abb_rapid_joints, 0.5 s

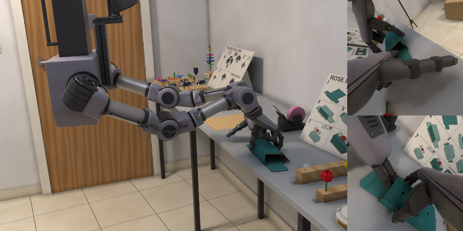R joints 54 -18 57 -16 -83 -2, 701 -109 828, -12 -11 -99, 98 16 -14, 95, tips 15 -6 124, 26 105 124, 5 103 125, -11 41 63, -27 38 57. L joints 64 -15 36 21 -83 -66, 691 26 793, 6 9 -99, -21 97 7, 96, tips 111 -8 76, 30 -144 96, 5 -159 95, -11 -38 59, -27 -36 54. Torso joints 291. Base. Camera 321 -1599 1419, 2 96 -28, 100 -4 -6
T_ROB_R: MoveAbsJ [53.8,-17.8,57.0,-15.5,-82.6,-1.6], vmax, fine, tool0;
T_ROB_R: g_MoveTo 95.1;
T_ROB_R: Set_thumb [15.1,-6.1,124.3];
T_ROB_R: Set_index [25.9,105.3,124.5];
T_ROB_R: Set_middle [5.0,102.7,124.7];
T_ROB_R: Set_ring [-11.4,40.8,62.7];
T_ROB_R: Set_little [-27.2,38.3,56.8];
T_ROB_L: MoveAbsJ [64.0,-15.3,36.1,21.3,-83.0,-65.9], vmax, fine, tool0;
T_ROB_L: g_MoveTo 96.0;
T_ROB_L: Set_thumb [110.6,-7.5,75.8];
T_ROB_L: Set_index [30.4,-144.3,95.8];
T_ROB_L: Set_middle [5.0,-158.8,95.2];
T_ROB_L: Set_ring [-11.3,-37.8,58.6];
T_ROB_L: Set_little [-26.8,-35.9,54.3];
Set_torso [290.7];
Set_base [0.0,0.0,0.0];

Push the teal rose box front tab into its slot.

T_ROB_R: MoveAbsJ [57.4,-16.6,50.4,-12.8,-83.8,1.2], vmax, fine, tool0;
T_ROB_R: g_MoveTo 84.2;
T_ROB_R: Set_thumb [15.2,-5.8,124.4];
T_ROB_R: Set_index [25.8,104.5,125.6];
T_ROB_R: Set_middle [5.0,102.6,125.1];
T_ROB_R: Set_ring [-11.3,40.9,62.6];
T_ROB_R: Set_little [-27.0,38.3,56.7];
T_ROB_L: MoveAbsJ [63.8,-15.8,35.9,19.2,-83.2,-65.4], vmax, fine, tool0;
T_ROB_L: Set_thumb [110.3,-7.6,76.0];
T_ROB_L: Set_index [29.6,-138.3,102.3];
T_ROB_L: Set_middle [5.0,-157.3,96.9];
T_ROB_L: Set_ring [-11.0,-37.9,58.6];
T_ROB_L: Set_little [-26.4,-36.1,54.3];
Set_base [0.0,0.1,0.0];
